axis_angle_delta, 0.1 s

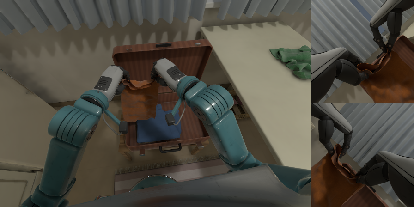R 486 -65 921, 58 25 -77, 71 30 63, 0, tips 13 41 125, 21 50 125, 5 52 125. L 487 38 917, 58 -24 -78, -72 30 -63, 0, tips 16 -42 123, 22 -55 125, 5 -53 124. Base. Head -10 58. Camera 177 -12 1251, 52 -9 -85, -17 -99 0

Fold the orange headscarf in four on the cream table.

right position: 0.0 -0.5 -1.4; rotation: -0.45 0.83 -0.33 1.7; thumb: 0.8 4.0 -2.3; index: -0.3 -2.7 -1.5; middle: 0.0 -1.2 -0.7
left position: 0.0 -0.6 -1.6; rotation: 0.37 0.93 0.05 1.4; thumb: 0.4 -3.3 -1.8; index: -0.3 2.5 -1.3; middle: 0.0 1.0 -0.5
base: 0.0 0.0 0.0
head: 0.0 -0.1
